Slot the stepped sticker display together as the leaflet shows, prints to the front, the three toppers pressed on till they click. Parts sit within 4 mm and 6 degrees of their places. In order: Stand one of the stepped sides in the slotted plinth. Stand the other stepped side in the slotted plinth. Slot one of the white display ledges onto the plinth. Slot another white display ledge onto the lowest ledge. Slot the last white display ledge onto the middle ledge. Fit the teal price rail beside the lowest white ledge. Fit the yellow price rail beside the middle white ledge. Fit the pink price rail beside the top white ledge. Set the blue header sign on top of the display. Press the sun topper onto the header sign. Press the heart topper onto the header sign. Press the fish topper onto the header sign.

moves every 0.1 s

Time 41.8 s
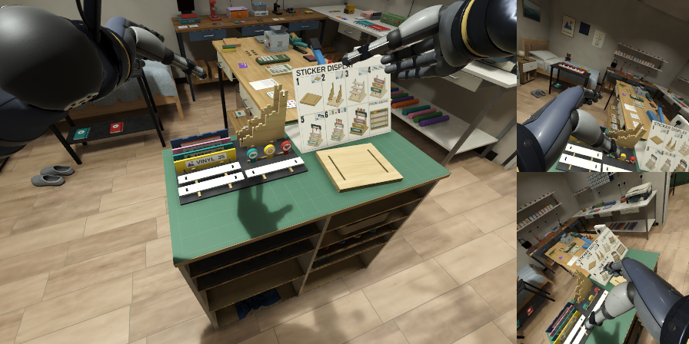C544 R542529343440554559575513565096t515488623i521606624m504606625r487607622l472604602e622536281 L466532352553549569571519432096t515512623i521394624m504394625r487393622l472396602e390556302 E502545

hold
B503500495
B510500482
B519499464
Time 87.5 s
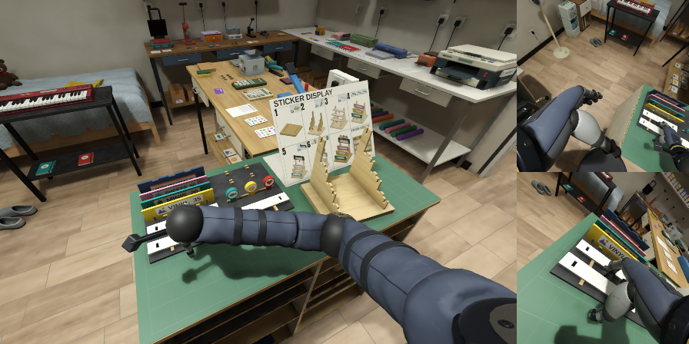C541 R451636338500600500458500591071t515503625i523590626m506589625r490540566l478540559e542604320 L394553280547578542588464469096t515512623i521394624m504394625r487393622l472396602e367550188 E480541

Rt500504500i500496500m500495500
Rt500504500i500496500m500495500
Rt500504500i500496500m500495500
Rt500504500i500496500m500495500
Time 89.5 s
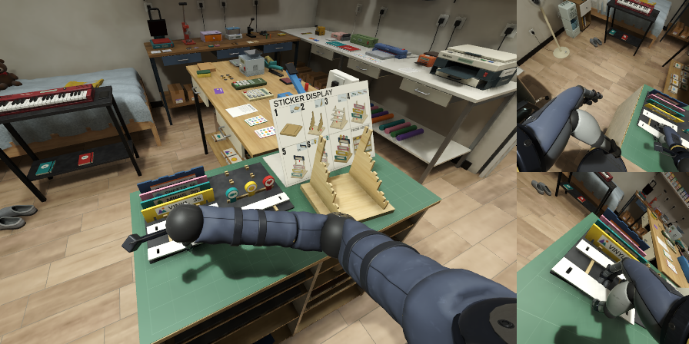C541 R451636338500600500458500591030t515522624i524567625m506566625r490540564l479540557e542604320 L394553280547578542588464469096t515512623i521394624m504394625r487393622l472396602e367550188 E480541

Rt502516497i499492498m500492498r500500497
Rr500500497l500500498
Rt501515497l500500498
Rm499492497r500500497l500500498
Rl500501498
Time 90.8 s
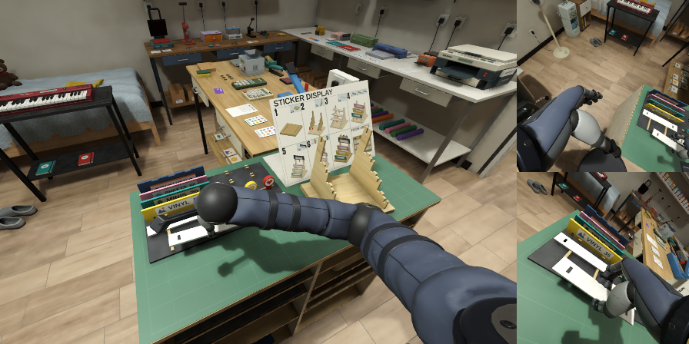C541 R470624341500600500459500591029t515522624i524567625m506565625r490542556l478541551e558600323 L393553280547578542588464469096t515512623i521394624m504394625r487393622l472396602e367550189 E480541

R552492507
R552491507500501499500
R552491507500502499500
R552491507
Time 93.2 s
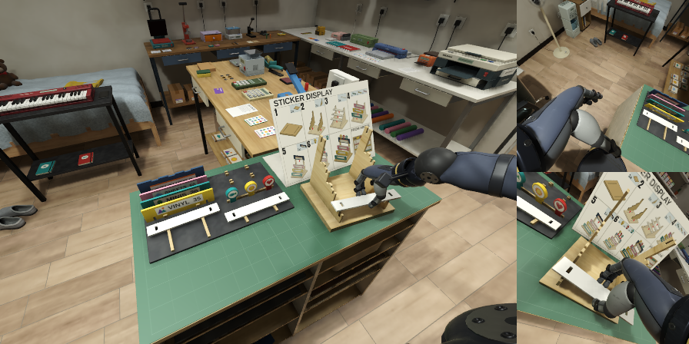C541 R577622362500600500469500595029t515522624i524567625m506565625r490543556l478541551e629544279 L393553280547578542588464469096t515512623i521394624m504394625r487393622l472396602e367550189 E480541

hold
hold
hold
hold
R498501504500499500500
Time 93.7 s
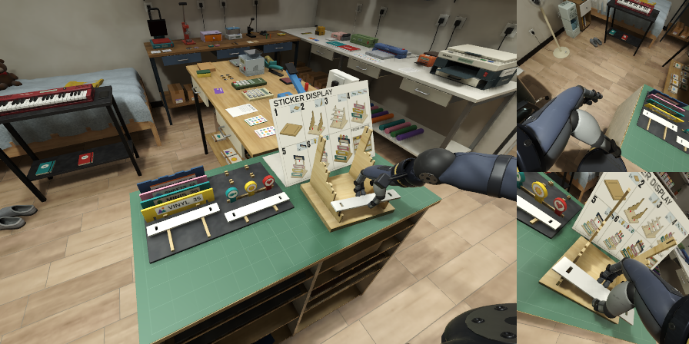C541 R577622363501600500469500595029t515522624i524567625m506565625r490543556l478541551e629544279 L393553280547578542588464469096t515512623i521394624m504394625r487393622l472396602e367550189 E480541

R496503508501497499500
R495504510501495499500
R496504509500495499500
R498503506
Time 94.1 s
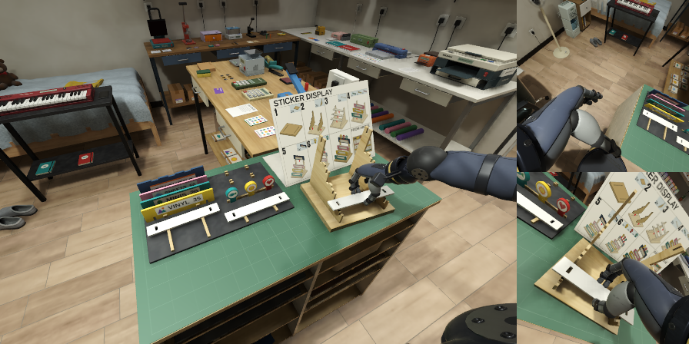C541 R575624366502600500463500593029t515522624i524567625m506565625r490543556l478541551e628549282 L393553280547578542588464469096t515512623i521394624m504394625r487393622l472396602e367550188 E480541

R499503502
R500502500
R500502499
R500503499
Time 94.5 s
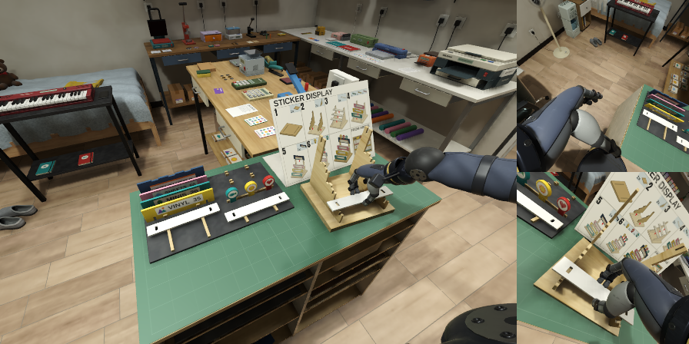C541 R575625367502600501463500593029t515522624i524567625m506565625r490543556l478541551e628550282 L393553280547578542588464469096t515512623i521394624m504394625r487393622l472396602e367550189 E480541

R500503500
hold
R500500500
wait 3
R500502500
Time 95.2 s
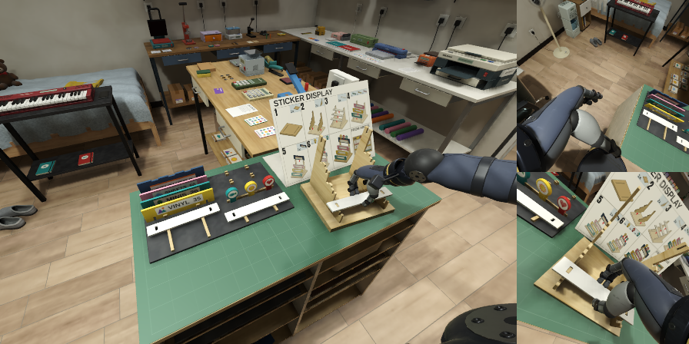C541 R575625367502600501463500593029t515522624i524567625m506565625r490543556l478541551e628550282 L393553280547578542588464469096t515512623i521394624m504394625r487393622l472396602e367550189 E480541

R500504500t502512498i499494499m500494498
Rt500504499i500498499m500498499
Rt500499500i500501500m500501500
Rt500498500i500502500m500502500
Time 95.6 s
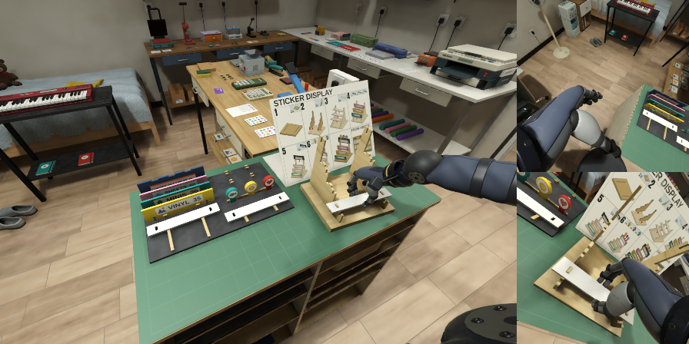C541 R575626367502600501463500593032t515520624i524568625m506567626r490543556l478541551e628551283 L393553280547578542588464469096t515512623i521394624m504394625r487393622l472396602e367550189 E480541

Rt500497500i500504500m500503500
Rt500496500i500504500m500504500
Rt500496500i500507500m500508500r500498504l500499502
Rt500499500l501498505
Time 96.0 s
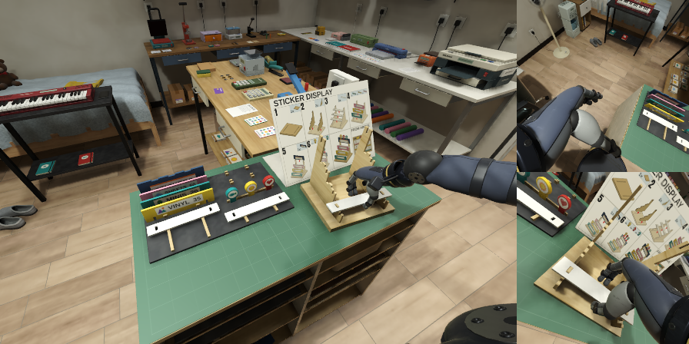C541 R575626367502600501463500593042t515516624i524574625m506573626r490542558l478541552e628551283 L393553280547578542588464469096t515512623i521394624m504394625r487393622l472396602e367550189 E480541

Rt500501500r500498507l500499504
Rr500500504
Rr500500502l500500502
Rr500500502
hold
Rr500500502l500500502
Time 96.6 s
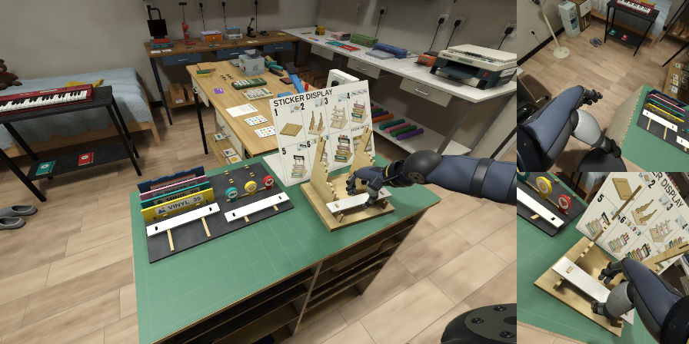C541 R575626367502600501463500593043t515517624i524576625m506576626r490541564l478540557e628551283 L393553280547578542588464469096t515512623i521394624m504394625r487393622l472396602e367550189 E480541

Rr500500502
R500498500
R501489498l501500501
R502478493
R506470480
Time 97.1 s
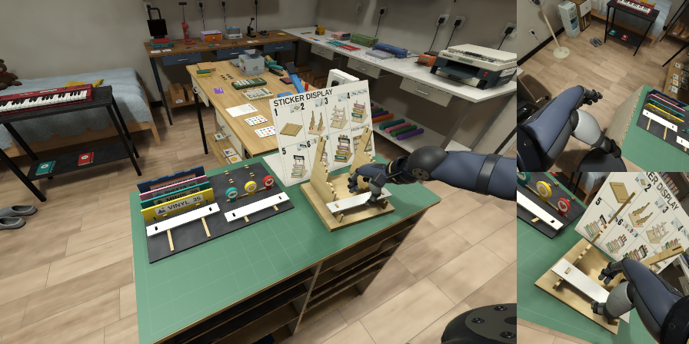C541 R576622365502600501463500593043t515517624i524576625m506576626r490541566l479540559e628547281 L393553280547578542588464469096t515512623i521394624m504394625r487393622l472396602e367550188 E480541

R509468467l500499501e503458468
R506468461e500458464
R496471463
R477485478500499501500
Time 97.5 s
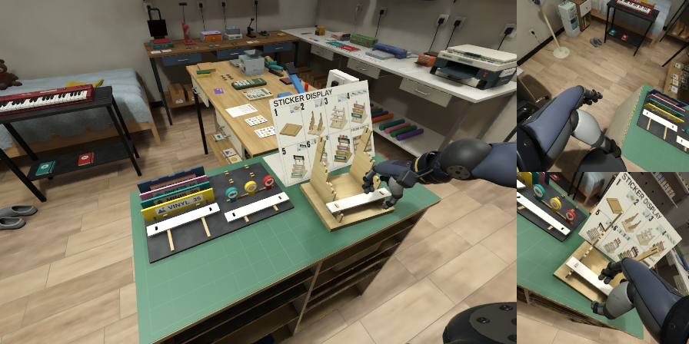C541 R577608351502600501463500593043t515517624i524576625m506576626r490541566l478539560e628530267 L393553280547577542588464468096t515512623i521394624m504394625r487393622l472396602e367550189 E480541

R458499497
R450509509499499500500
R450513513499499500500
R450513514
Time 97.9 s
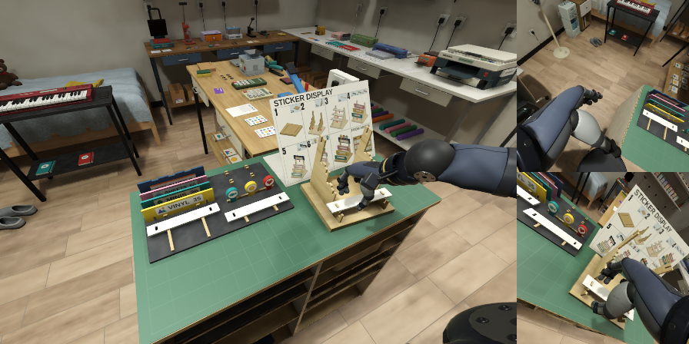C541 R558610352501600501461500592043t515517624i524576625m506576626r490541566l478539560e628546279 L393553280547578542588464469096t515512623i521394624m504394625r487393622l472396602e367550188 E480541

R450512513500499501500
R449512513
R449513513500499500500e466556541
R449513513500499500500e461547538
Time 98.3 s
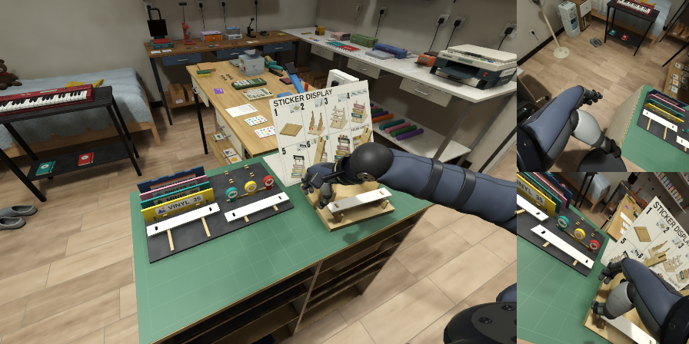C541 R536616358500600500461500592043t515517624i524576625m506576626r490541566l478539560e618573298 L393553280547578542588464469096t515512623i521394624m504394625r487393622l472396602e367550189 E480541

R450512513
R450513512501499501500
R450512512
R452512512500499500500
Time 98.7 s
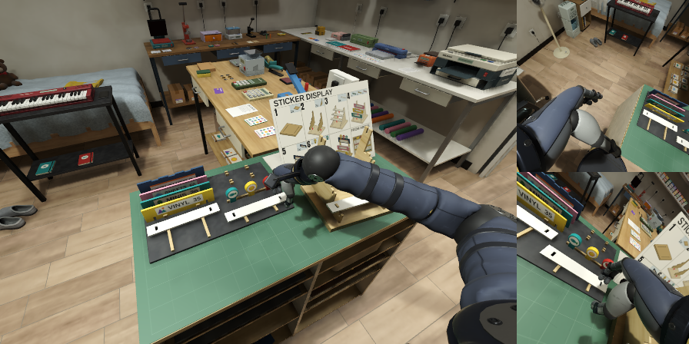C541 R514621364500600501459499591043t515517624i524576625m506576626r490541566l478539560e599589312 L393553280547578542588464469096t515512623i521394624m504394625r487393622l472396602e367550189 E480541

R456512512500499500500
R469513508
R484513504
R494510501
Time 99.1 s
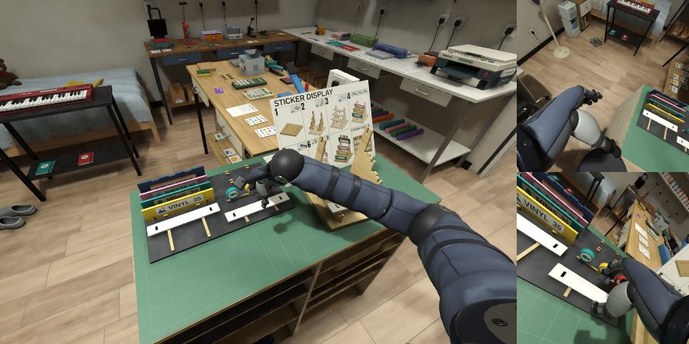C541 R501627367500600500459500591043t515517624i524576625m506576626r490541566l478539560e586595317 L394553280547578542588464469096t515512623i521394624m504394625r487393622l472396602e367550188 E480541

R499507500
hold
hold
hold
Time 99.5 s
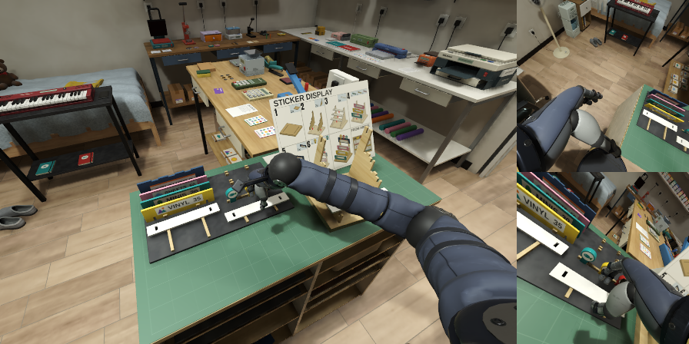C541 R500629368500600501459499591043t515517624i524576625m506576626r490541566l478539560e585596317 L394553280547578542588464469096t515512623i521394624m504394625r487393622l472396602e367550188 E480541

hold
hold
R499508500500499501500
R497515501
R498518500
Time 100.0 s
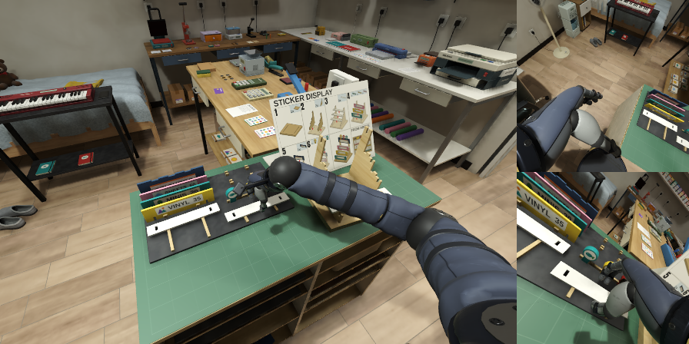C541 R499632368499600501458499591043t515517624i524576625m506576626r490541566l478539560e585597316 L393553280547578542588464469096t515512623i521394624m504394625r487393622l472396602e367550189 E480541

R499515500
R500509500
hold
hold
Rt500505500i500496500m500495500
